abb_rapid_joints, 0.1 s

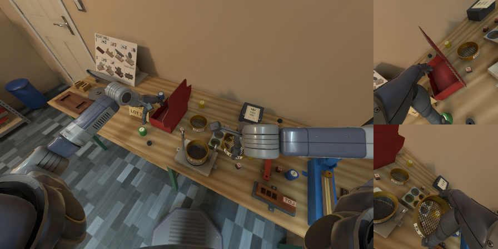R joints 45 93 -99 133 51 -93 109, 386 -161 248, 0 -1 -100, 95 -32 0, 96, tips 15 -12 122, 21 109 121, 4 107 125, -13 104 121, -27 99 105. L joints 53 59 -77 88 56 -63 4, 569 210 176, 0 0 -100, -91 42 0, 96, tips 15 26 115, 21 -119 115, 4 -120 117, -12 -120 113, -28 -114 95. Torso joints 640. Base. Camera 108 6 713, 60 5 -80, 8 -100 0
T_ROB_R: MoveAbsJ [44.8,93.4,-99.2,132.6,50.7,-92.9,108.5], vmax, fine, tool0;
T_ROB_R: g_MoveTo 96.0;
T_ROB_R: Set_thumb [15.1,-12.2,121.6];
T_ROB_R: Set_index [21.1,109.0,121.2];
T_ROB_R: Set_middle [3.5,107.0,125.1];
T_ROB_R: Set_ring [-12.6,104.1,121.4];
T_ROB_R: Set_little [-27.5,99.1,105.0];
T_ROB_L: MoveAbsJ [52.7,59.1,-76.8,87.6,55.7,-63.1,3.6], vmax, fine, tool0;
T_ROB_L: g_MoveTo 96.0;
T_ROB_L: Set_thumb [14.8,26.3,114.8];
T_ROB_L: Set_index [21.3,-119.3,115.5];
T_ROB_L: Set_middle [4.1,-119.8,116.7];
T_ROB_L: Set_ring [-12.2,-120.0,113.0];
T_ROB_L: Set_little [-27.9,-114.0,95.0];
Set_torso [639.9];
Set_base [0.0,0.0,0.0];

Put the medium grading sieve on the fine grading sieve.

T_ROB_R: MoveAbsJ [34.8,95.4,-92.3,127.4,57.8,-96.3,107.3], vmax, fine, tool0;
T_ROB_R: g_MoveTo 90.5;
T_ROB_R: Set_thumb [13.8,8.2,124.8];
T_ROB_R: Set_index [20.2,97.9,124.4];
T_ROB_R: Set_middle [5.0,90.3,126.1];
T_ROB_R: Set_ring [-12.6,104.2,121.5];
T_ROB_R: Set_little [-28.3,102.2,102.9];
T_ROB_L: MoveAbsJ [52.8,58.6,-77.2,87.3,55.2,-62.5,3.4], vmax, fine, tool0;
T_ROB_L: Set_index [21.4,-119.5,115.1];
T_ROB_L: Set_middle [4.1,-120.2,116.8];
T_ROB_L: Set_little [-28.7,-116.7,92.2];
Set_torso [640.9];
Set_base [-0.1,0.1,0.0];
